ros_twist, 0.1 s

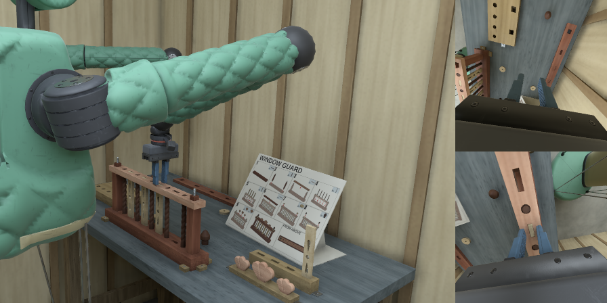R 504 116 225, -1 0 -100, -100 -1 1, 23. L 802 484 393, 0 0 -100, 100 0 0, 30. Base. Camera -320 -1099 666, 66 72 -22, 74 -67 5

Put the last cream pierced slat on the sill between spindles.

right_twist: {linear: {x: 0.033, y: -0.081, z: 0.073}, angular: {x: 0.00, y: 0.00, z: 0.00}}
right_gripper: {position: 0.023}
left_twist: {linear: {x: 0.001, y: 0.004, z: -0.003}, angular: {x: 0.00, y: 0.00, z: 0.00}}
left_gripper: {position: 0.030}
cmd_vel: {linear: {x: 0.000, y: 0.000}, angular: {z: 0.00}}
